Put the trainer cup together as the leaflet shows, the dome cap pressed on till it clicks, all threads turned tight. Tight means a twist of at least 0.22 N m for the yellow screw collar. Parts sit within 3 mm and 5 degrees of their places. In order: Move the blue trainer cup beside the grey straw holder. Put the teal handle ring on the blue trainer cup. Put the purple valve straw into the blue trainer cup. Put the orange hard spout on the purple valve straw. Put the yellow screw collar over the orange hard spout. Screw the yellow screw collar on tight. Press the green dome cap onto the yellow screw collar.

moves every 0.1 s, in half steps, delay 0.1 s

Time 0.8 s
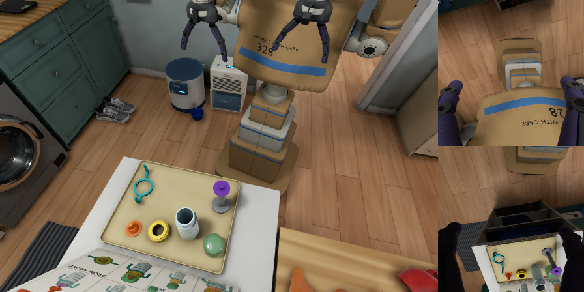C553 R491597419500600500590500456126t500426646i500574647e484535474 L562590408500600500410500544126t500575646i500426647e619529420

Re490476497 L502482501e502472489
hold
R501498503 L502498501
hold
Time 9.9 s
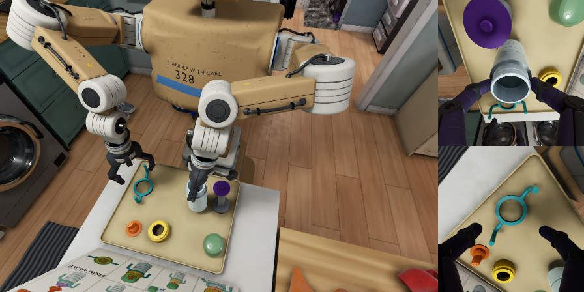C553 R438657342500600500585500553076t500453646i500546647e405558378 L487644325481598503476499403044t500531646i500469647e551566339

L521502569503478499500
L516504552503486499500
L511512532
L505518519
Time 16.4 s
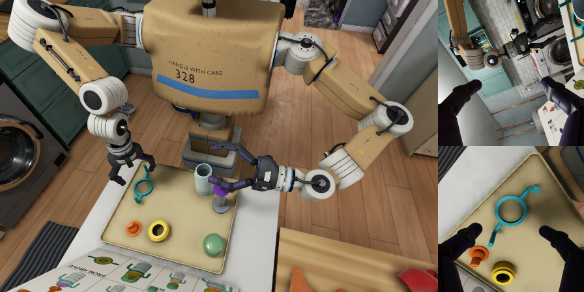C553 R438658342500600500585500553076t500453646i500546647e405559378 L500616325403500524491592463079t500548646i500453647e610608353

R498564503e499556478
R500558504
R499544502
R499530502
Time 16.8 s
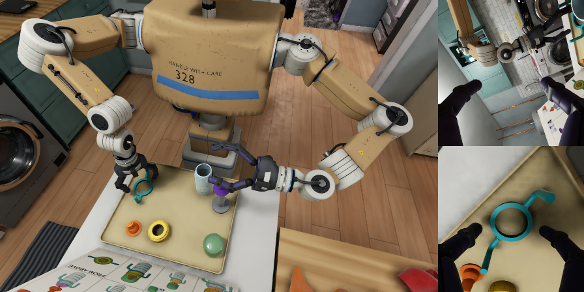C553 R438672342500600500585500553076t500453646i500546647e405569374 L500616325403500524491592463079t500548646i500453647e610608353

R500524504t500504500i500495500
R498514503
Ri500495500
Rt500504500i500495500
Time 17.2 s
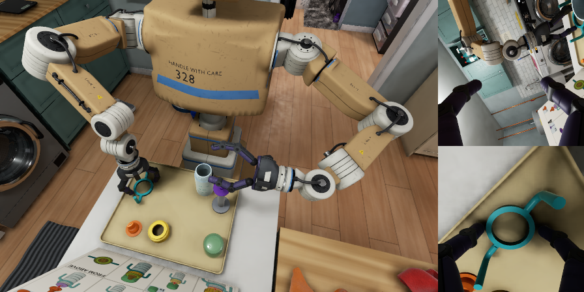C553 R438676342500600500585500553071t500456646i500545646e405573372 L500616325403500524491592463079t500548646i500453647e610608353

Rt500505500
hold
Rt500505500
Rt500505500
Rt500505500i500499501
Rt500505500
Rt500505500
Rt500505500i500499500
Rt500505500
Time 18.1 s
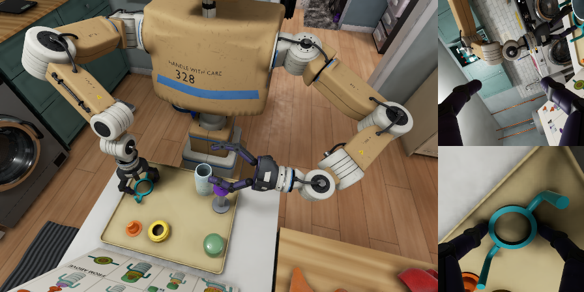C553 R437676341500600500585500553066t500462646i500546646e405573372 L500616325403500524491592463079t500548646i500453647e610608353

Rt500505500
Ri500499500
Rt500505499
hold
Rt500506500
Rt500505500
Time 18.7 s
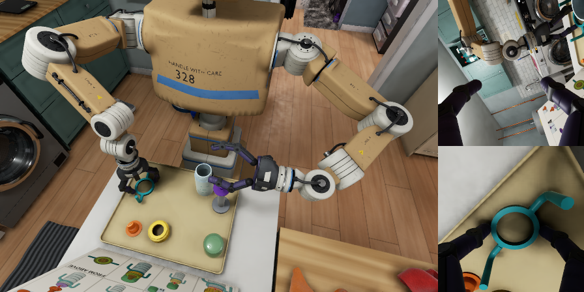C553 R437676341500600500585501553063t500466646i500546646e405573372 L500616325403500524491592463079t500548646i500453647e610608353

Rt500501500i500498501
Rt500503499i500492500
Rt500505499i500490500
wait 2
R498496503
R498472503
R501444503499500497500
R513424498496496488500
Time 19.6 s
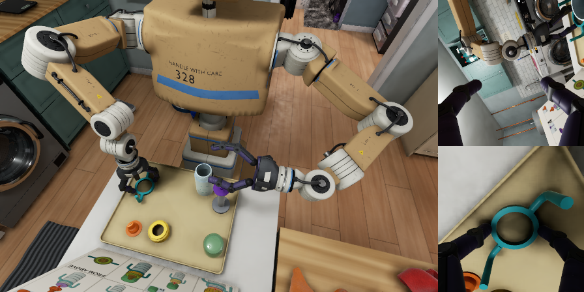C553 R438675342500600500585500553060t500466646i500543646e405572373 L500616325403500524491592463079t500548646i500453647e610608353

R526420495495490478500
R530428493491488469500
R529442494489486465500
R526452495488486462500
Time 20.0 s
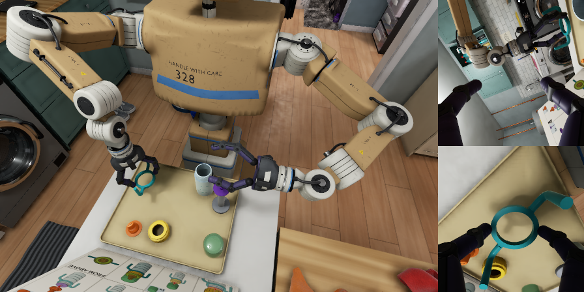C553 R443660340513599496581491557060t500466646i500543646e398564378 L500616325403500524491592463079t500548646i500453647e610608353

R524456496486486461500
R521460496485486463500e443516533
R521462496483486462500e448520532
R519464495483486462500
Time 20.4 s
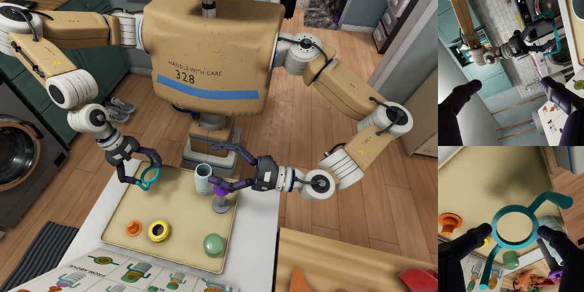C553 R449650339540591490571477567060t500466646i500543646e385566385 L500616325403500524491592463079t500548646i500453647e610608353

R518466497483486462500
R518466497481488463500
R519466495480490464500
R521466496480490464500
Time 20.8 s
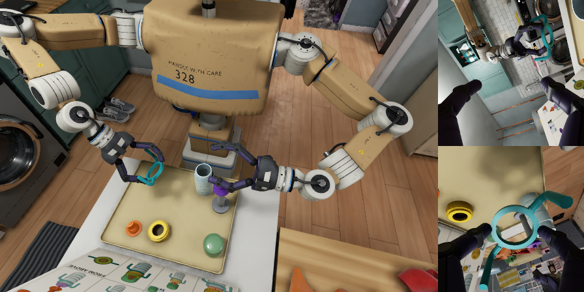C553 R453644338561578485558469575060t500466646i500543646e375572392 L500616325403500524491592463079t500548646i500453647e610608353

R521466496479490461500
R520468498478492463500
R521466496478492463500
R523464497478492463500
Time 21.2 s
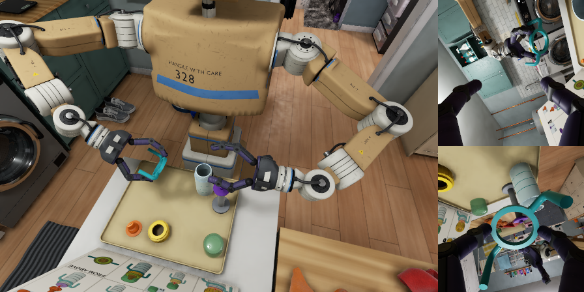C553 R458636336581555480543468585060t500466646i500543646e369581396 L500616325403501524491592463079t500548646i500453647e610608353

R524464496475494464500 L496498502
R525462494475496464500 L482498506
R527458493475496464500e504544493 L468498511
R531456495477498465500 L453496516
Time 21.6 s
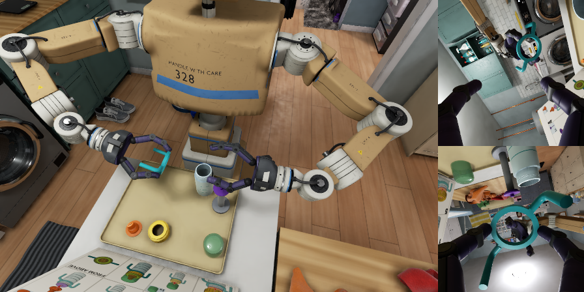C553 R464628334593529477531473591060t500466646i500543646e367591398 L499616326403501524491592463079t500548646i500453647e609608353

R532456494479498469500 L448496516
R529458494482500475500 L456496515
R525464497488500481500 L469498512
R516476500 L483498508
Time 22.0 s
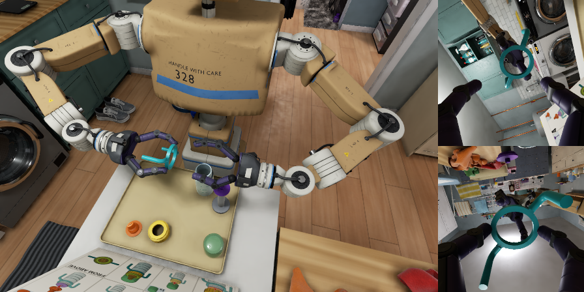C553 R470619333597505476525481595060t500466646i500543646e369598395 L489616328403500524491592463079t500548646i500453647e604610349

hold
hold
hold
hold
hold
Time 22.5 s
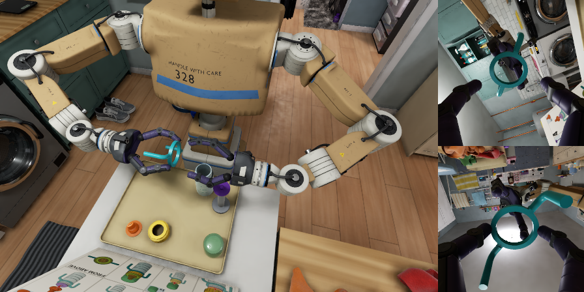C553 R472616332597500476524482595060t500466646i500543646e370599395 L487616329403500524491592463079t500548646i500453647e603611348

L502498501
hold
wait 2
L482494510
L465492516499500497500
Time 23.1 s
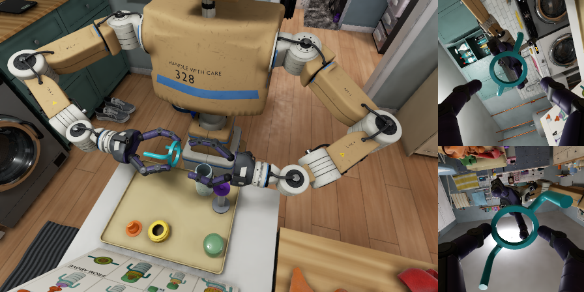C553 R472616332597500476524482595060t500466646i500543646e370600395 L487616328403501524491592463079t500548646i500453647e603611348

L458492519e470494480
L463494515e473496483
L468496514
L475496511t500494500i500505500
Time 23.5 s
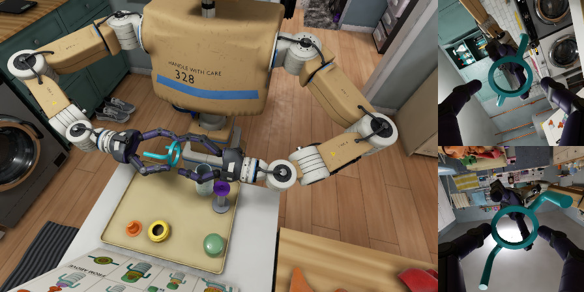C553 R472616332597500476524482595060t500466646i500543646e370599395 L480616331403502525492592463079t500548646i500453647e598611345

L486498508
Li500505500
Lt500496500i500505500
Lt500496500i500505500
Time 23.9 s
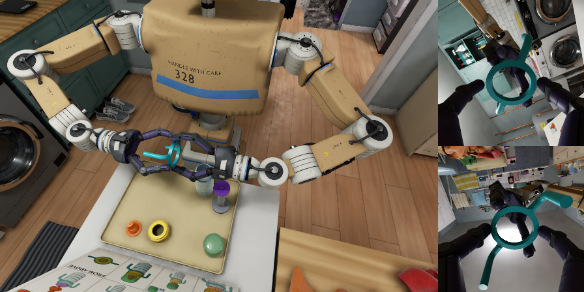C553 R472616332597500476524482595060t500466646i500543646e370599395 L476615332403502524492592462069t500542646i500457647e596611344

Lt500496500i500505500
Lt500501500i500505500
Lt500498500i500503500
Lt500494499i500507499
hold
Ri500494500 Lt500493499i500508499
Rt500501500i500498500
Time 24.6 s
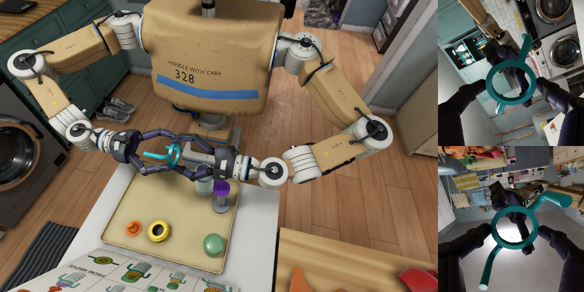C553 R472616332597500476524482595060t500466646i500544646e370599395 L476616332403502524492592462062t500539646i500461647e596611344

Rt500499500i500501500
Rt500496500i500503500
Rt500495500i500505500
Rt500486500i500509500
Ri500505500
Rt500492500i500499500
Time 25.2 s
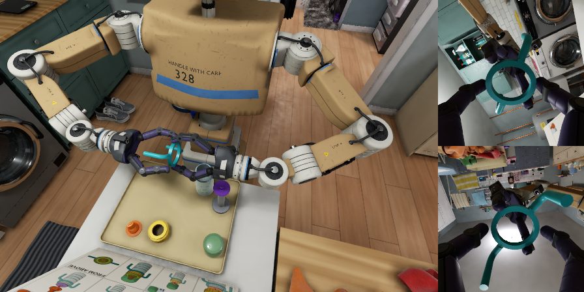C553 R472616332597500476524482595073t500459646i500549647e370599395 L476615332403502524492592462062t500539646i500461647e596611344

R496498502
R476498509 L506498501
R447498517 L512498500
R423498526499500502500 L524498498
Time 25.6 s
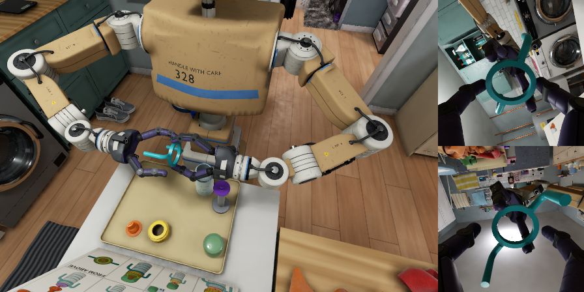C553 R470616333597500476524482595080t500451646i500549647e369599396 L477616332403502524492592463062t500539646i500461647e596611344

R414498530500498504500 L533500496499500497500
R439496526501498517500 L529504499501502491500
R471494517505498531500 L518506501501500487500
R489494510505498538500e497436505 L511506505501500482500
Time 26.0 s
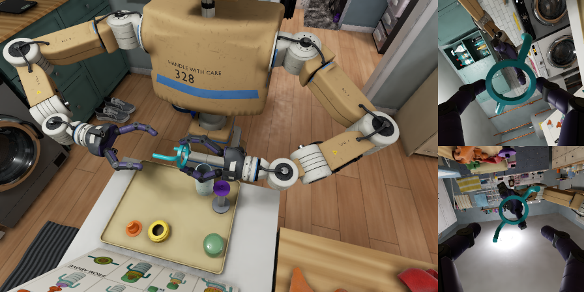C553 R455616338597505476525483595080t500451646i500548647e362596407 L482616331403504525495593463062t500539646i500461647e600610346

R495494509505498538500e504432498 L508506507503500480500
R495492509507498539500e509434494 L506506509502500473500
R495494509507498539500 L507510511503498464500
R497492510506498541500 L508510510503496460500
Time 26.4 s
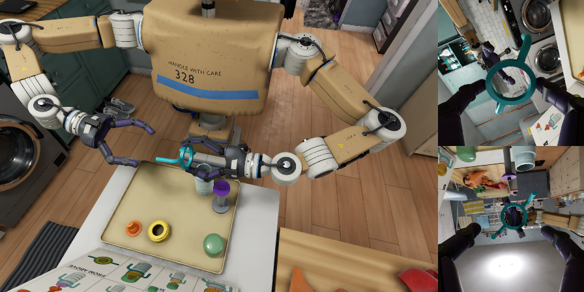C553 R453617339592531477528486595080t500451646i500548647e361583408 L484619332405518525508593464062t500539646i500461647e601605345

R497494510506498541500 L507510511503494457500
R497494510507498539500 L508508510503494457500
R498494508507496539500 L505508510502494459500
R498494508507496539500 L505508510502494459500
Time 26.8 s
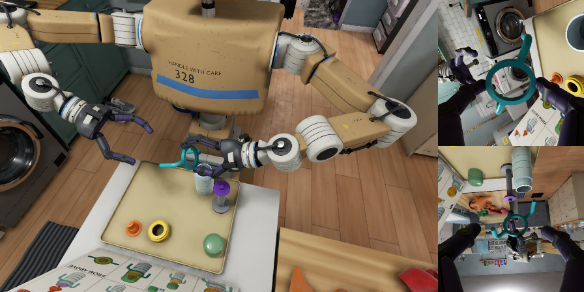C553 R451616340582553480530490595080t500451646i500548647e365571406 L485622334411541522533589467062t500539646i500461647e598595343

R499494509507496539500 L505508510500492458500
R499494509507498539500 L504506509500490458500
R499494509506496541500 L503508511500490458500e443434486
R498494508507496539500e567434478 L503508511500490458500e436436489
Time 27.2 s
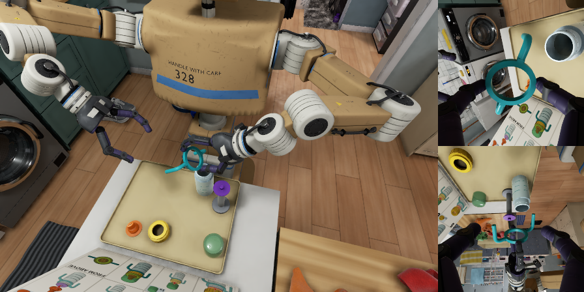C553 R450616342562577485530495595080t500451646i500548647e374559402 L487625335428567518561574471062t500539646i500461647e590584339

R498496508508496537500 L504508509499490460500
R499496509508496537500 L503508511497488458500
R499496509508496537500 L504510512497488458500
R499494509507496539500 L503510514494486459500e420436512
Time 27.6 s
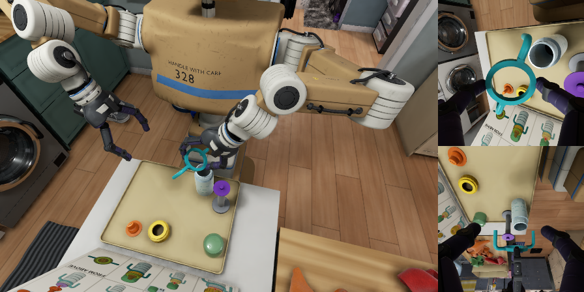C553 R449616343540591491528498596080t500451646i500548647e387546398 L488628337449585513582552477062t500539646i500461647e577572337

R497496510507496539500 L503510511493486461500e421430522
R498496511509496536500 L504512512493486461500e417434529
R495498511508496533500 L504514512493486461500e413448531
R497498510505498526500 L503516511492486463500e414458534
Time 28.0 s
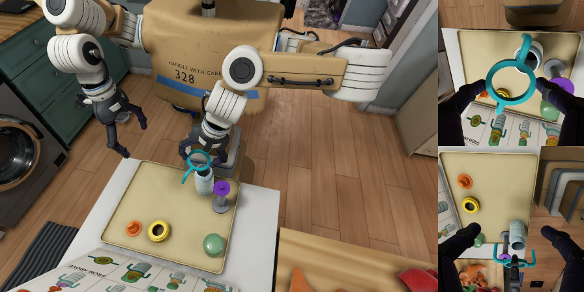C553 R447616345514599496526500597080t500451646i500548647e405538395 L489631339475597506595526485062t500539646i500461647e561559341

R497498510503498518500 L503518511492488467500e421468534
L505526510494492475500e442482526
L505532510497496486500e463502510
R501498503502500501500 L505538508499498495500e481516496
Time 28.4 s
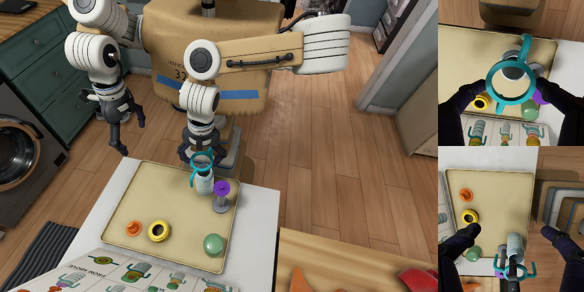C553 R446616347501600499524500597080t500451646i500548647e414535395 L491636340497600501600503492062t500539646i500461647e545552347

R502498501 L504538505
L503522502
hold
L501498503
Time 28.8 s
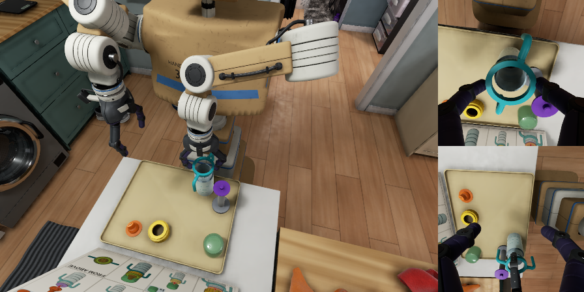C553 R446616346500600500524500597080t500451646i500548647e415535394 L491643341500600500600500493062t500539646i500461647e543555346

hold
L501500503
L501508503498500499500
L499516502496500500500
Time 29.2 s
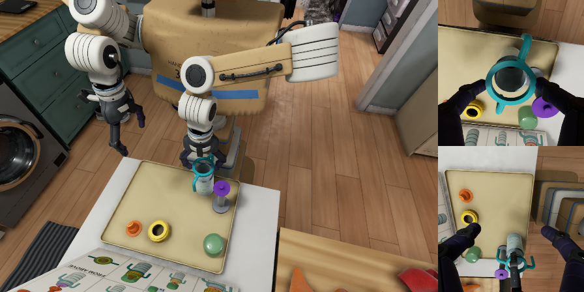C553 R446616346500600500524500597080t500451646i500548647e415535395 L491643341500600500600500493062t500539646i500461647e543555346

L500518500
L502518501
L502518501
L501520503
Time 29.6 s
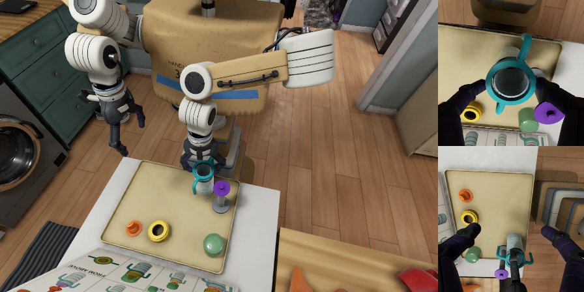C553 R446616346500600500524500597080t500451646i500548647e415535395 L491648341500600498600500493062t500539646i500461647e542558345

L501522503
L501522503t500496500i500506499
L502514504t500499500i500502500
Lt500501500i500499500
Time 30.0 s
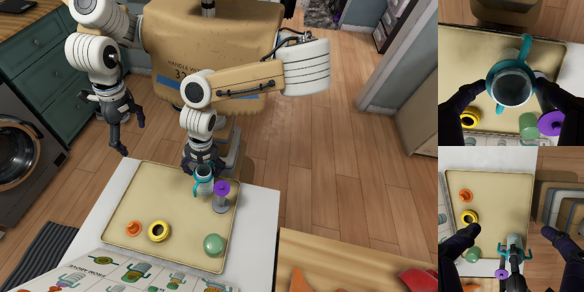C553 R446616346500600500524500597080t500451646i500548647e415535395 L491653341500600499600500493062t500540646i500461647e541561344

Lt500503500i500497500
Lt500505500i500495500
Lt500508500i500492500
Lt500506500i500494500
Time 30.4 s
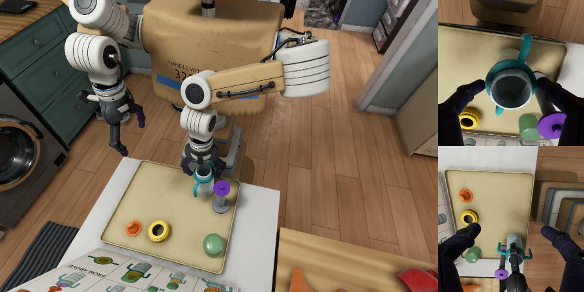C553 R446616346500600500524500597080t500451646i500548647e415535395 L491653341500600498600500493070t500544646i500457647e541561344

Lt500503500
R497498505 L501494503i500499500
R478498510 L502476501
R454498514 L502456501t500494500i500505500
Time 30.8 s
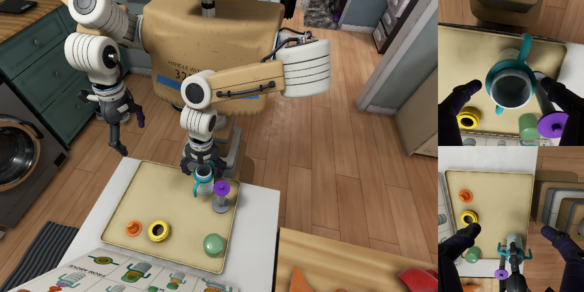C553 R445616347500600500524500597080t500451646i500548647e414535395 L491652341500600499600500493079t500548646i500453647e541561344

R426498521 L504444498t500495500
R410498525 L510446492i500505500
R409498527e437508527 L521454477t500496500i500505500
R415496524 L533460464503500499500i500505500
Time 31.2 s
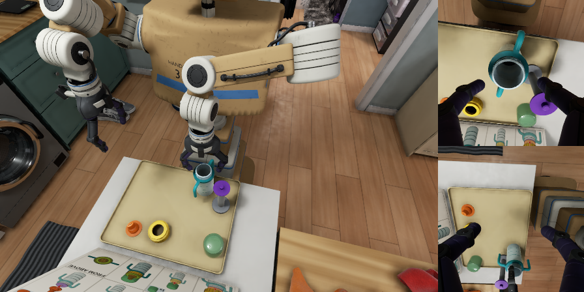C553 R429616350500600500524500597080t500451646i500548647e404535399 L492642339500600498600500493069t500543646i500457647e544556346

R436498520 L544464454i500503500
R457498513 L548466452t500497500i500505500
R480496509e487508502 L544474459t500499500i500499500e525484506
L537486466t500501500i500499500
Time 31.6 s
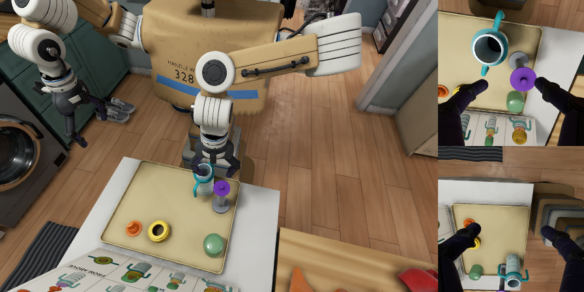C553 R417616354501600500524500597080t500451646i500548647e394536405 L501635330500600500600500493060t500539646i500462647e551552346

R501498503 L522504479500500500500t500501500
L509518494
L503518499
hold
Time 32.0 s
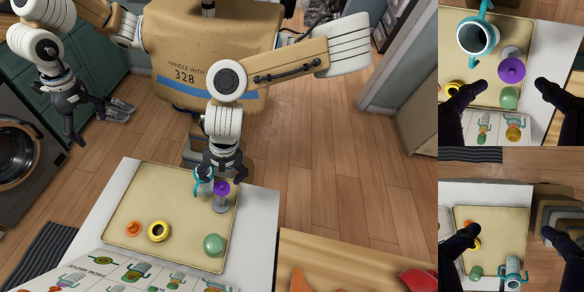C553 R417616354500600500524500597080t500451646i500548647e393537405 L505637326500600500600500493062t500540646i500461647e554552346

hold
hold
hold
L502516504
L504534505
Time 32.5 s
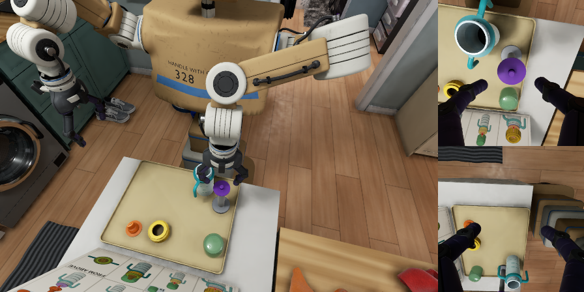C553 R417616354500600500524500597080t500451646i500548647e393537405 L504638326500600500600500493062t500540646i500461647e554552345

L504540505
L503534502
L502526501
L501520503
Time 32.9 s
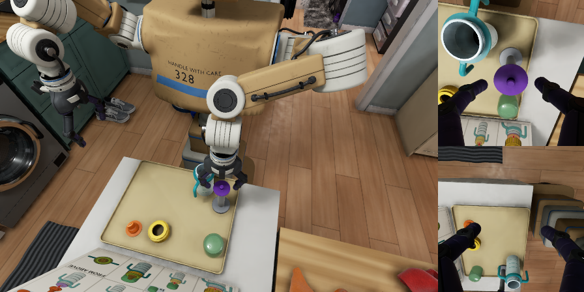C553 R417616354500600500524500597080t500451646i500548647e393537405 L505646326500600500600500493062t500540646i500461647e554557343

hold
L501502503
L502498501
Lt500495500i500505500
hold
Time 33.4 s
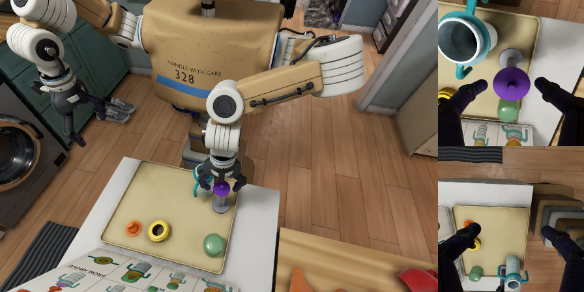C553 R417616354500600500524500597080t500451646i500548647e393537405 L505648326500600500600500493062t500540646i500461647e554559342

Lt500495500i500505500
Lt500495500i500505500
Lt500495500i500505500
Lt500495500i500505500
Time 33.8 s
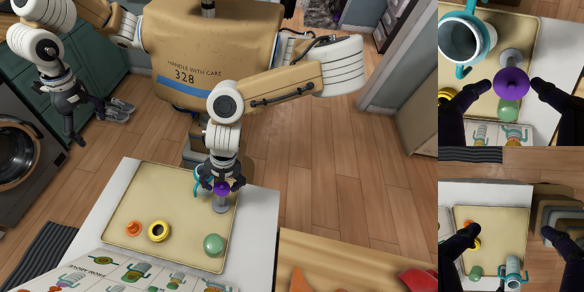C553 R417616354500600500524500597080t500451646i500548647e393537405 L505648326500600500600500493051t500534646i500466647e554559342

Lt500495500i500505500
Lt500498499i500504499
Lt500495499i500510498
Lt500494498i500511497
L502496504t500493499i500511498
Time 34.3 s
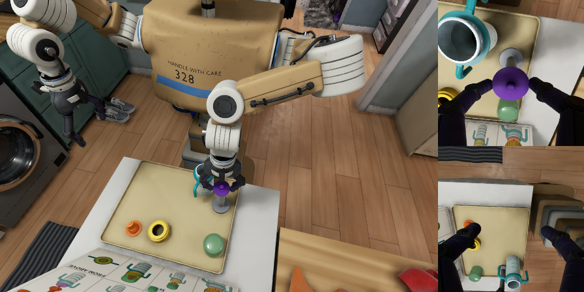C553 R417616354500600500524500597080t500451646i500548647e393537405 L505648326500600500600500493045t500531646i500469647e554559342

L502490504t500492498
L502476501
L502456501
L501432503
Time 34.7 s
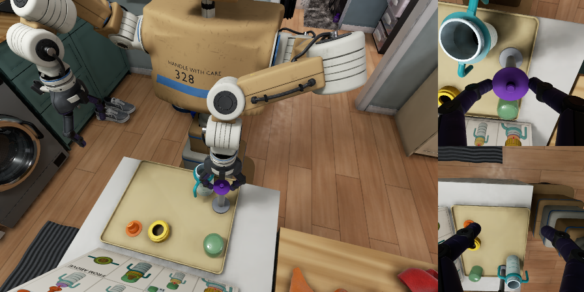C553 R417616354500600500524500597080t500451646i500548647e393537405 L505645326500600500600500493044t500530646i500469647e554558342

L501410503e496448533
L501402503e488436547
L501406503e485440547
L500422504e483458539
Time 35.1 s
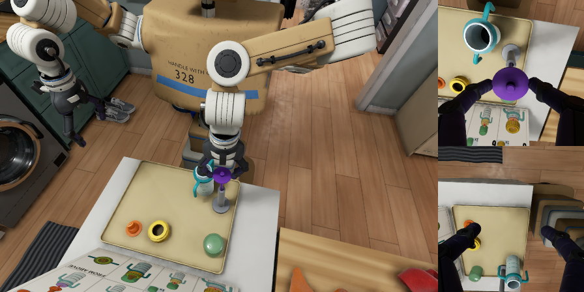C553 R417616354500600500524500597080t500451646i500548647e393537405 L505627326500600500600500493044t500530646i500469647e554547349

L498440508e483470532
L488458516e480476530
L478476529e477482523
L465488542
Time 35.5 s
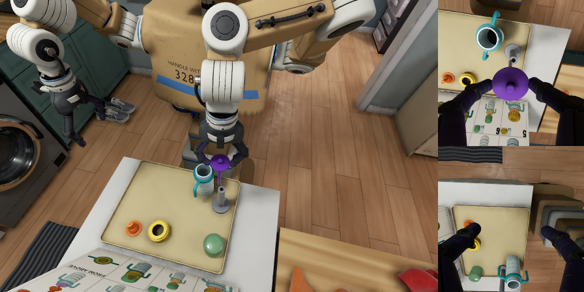C553 R417616354500600500524500597080t500451646i500548647e393537405 L503616328500600500600500493044t500530646i500469647e552539357

L455492555
L456494553
L466496540
L478502529
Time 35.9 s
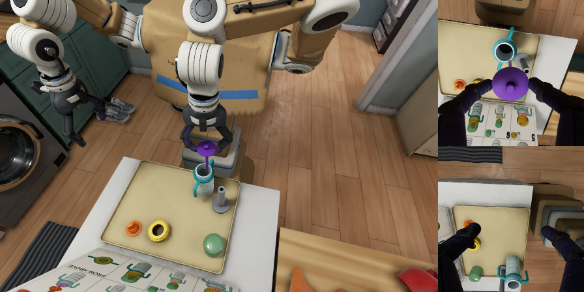C553 R417616354500600500524500597080t500451646i500548647e393537405 L494614338500600499600500493044t500530646i500469647e547538360

L490508517
L497510510
hold
L502500504
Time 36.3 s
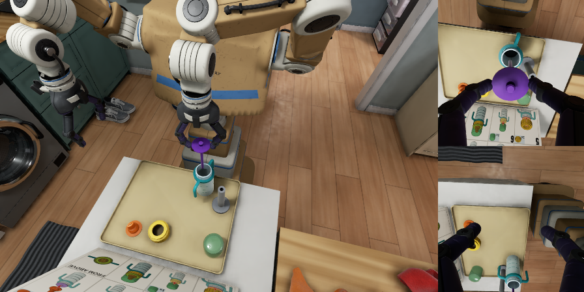C553 R417616354500600500524500597080t500451646i500548647e393537405 L491616341500600500600500493044t500530646i500469647e544538360

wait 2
L502498501
L502502501
L503528502501500498500
L505556503
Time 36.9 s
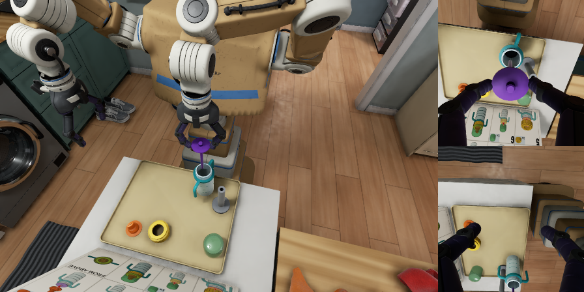C553 R417616354500600500524500597080t500451646i500548647e393537405 L491617341500600500600500493044t500530646i500469647e544539360

L504584500
L504598500500500500500
L503594502e489548465
L502574504
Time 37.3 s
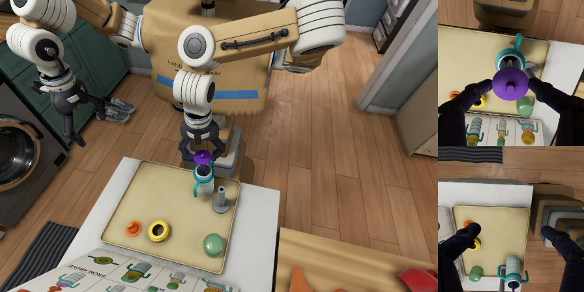C553 R417616354500600500524500597080t500451646i500548647e393537405 L491633341501600501600499493044t500530646i500469647e543547352

L502550504
L502530504
L503520502
L503516502t500495499i500508498
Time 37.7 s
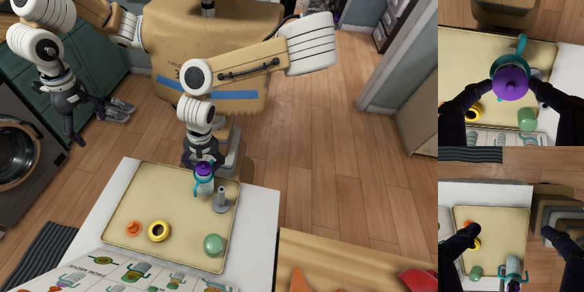C553 R417616354500600500524500597080t500451646i500548647e393537405 L491645341501600501600499493044t500530646i500469647e541553348

L502508501t500498500i500503500
Lt500501500i500499500
Lt500503500i500497500
Lt500505500i500495500
